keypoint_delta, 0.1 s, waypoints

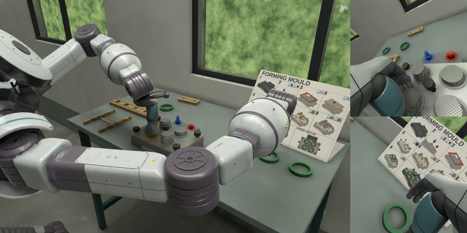R 368 574 908, 0 100 1, 51 -1 86, 92, tips 21 2 154, 34 114 155, 9 114 155. L -117 543 1023, 0 100 -2, -1 -2 -100, 47, tips 22 -24 153, 34 -91 155, 9 -91 154. Base. Camera 1511, -1 44 90, 100 3 0

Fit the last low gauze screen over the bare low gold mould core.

R500500500502500504498500497t500500500i500500500m500500500 L499523503501501518500499489t501483497i499508499m500507498 B500500500
